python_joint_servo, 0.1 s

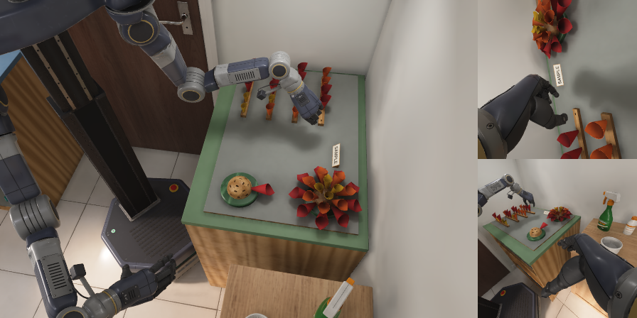R joints 17 44 -11 45 65 -104 -47, 500 -123 174, -55 42 -72, 52 85 10, 96, tips 15 -12 123, 21 106 124, 4 106 125, -13 107 122, -28 104 102. L joints 70 25 -24 81 22 -68 -76, 407 591 121, -4 55 -84, -94 26 21, 26, tips 15 -18 125, 15 -75 125, 6 -44 74, -10 -40 66, -21 -40 59. Torso joints 698. Base. Camera 899 -103 1066, -45 34 -83, 65 76 -5
right.servo_j([0.289, 0.770, -0.196, 0.788, 1.141, -1.816, -0.816])
right.gripper.move(0.096)
right.move_thumb(0.015, -0.012, 0.123)
right.move_index(0.021, 0.106, 0.124)
right.move_middle(0.004, 0.106, 0.125)
right.move_ring(-0.013, 0.107, 0.122)
right.move_little(-0.028, 0.104, 0.102)
left.servo_j([1.224, 0.429, -0.411, 1.414, 0.382, -1.189, -1.330])
left.gripper.move(0.026)
left.move_thumb(0.015, -0.018, 0.125)
left.move_index(0.015, -0.075, 0.125)
left.move_middle(0.006, -0.044, 0.074)
left.move_ring(-0.010, -0.040, 0.066)
left.move_little(-0.021, -0.040, 0.059)
torso.move(0.698)
base.move(0.000, 0.000, 0.000)

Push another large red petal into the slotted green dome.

right.servo_j([0.289, 0.771, -0.196, 0.789, 1.141, -1.816, -0.816])
left.servo_j([1.319, 0.386, -0.411, 1.360, 0.450, -0.971, -1.464])
left.move_thumb(0.015, -0.019, 0.124)
left.move_little(-0.021, -0.040, 0.060)
